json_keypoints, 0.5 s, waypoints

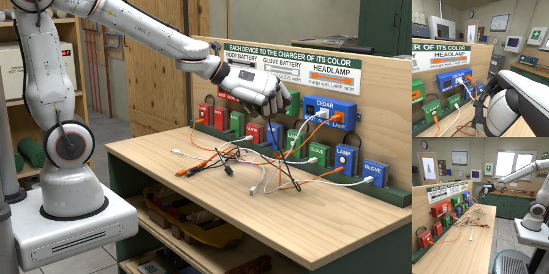R 594 -155 219, 51 8 -85, 47 -86 21, 3, tips 25 49 154, 26 82 157, 9 64 89, -15 61 80, -31 60 72. Base. Camera -312 -1111 570, 55 78 -30, 81 -58 -2
{"arm": {"points": [532.5, -164.9, 321.9, 588.7, -145.5, 217.0, 599.6, -165.3, 221.8], "thumb": [25.3, 48.8, 154.4], "index": [25.5, 82.3, 156.5], "middle": [9.3, 64.3, 88.6], "ring": [-14.6, 61.0, 79.6], "little": [-31.1, 59.7, 72.0]}, "base": [0.0, 0.0, 0.000]}

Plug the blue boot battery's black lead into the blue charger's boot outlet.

{"arm": {"points": [596.2, -134.6, 310.9, 648.1, -124.9, 202.7, 651.3, -144.6, 204.3], "thumb": [28.0, 71.1, 143.1], "index": [30.4, 60.5, 142.6], "middle": [9.4, 64.1, 88.3], "ring": [-14.0, 60.5, 79.0], "little": [-30.4, 59.6, 72.3]}}
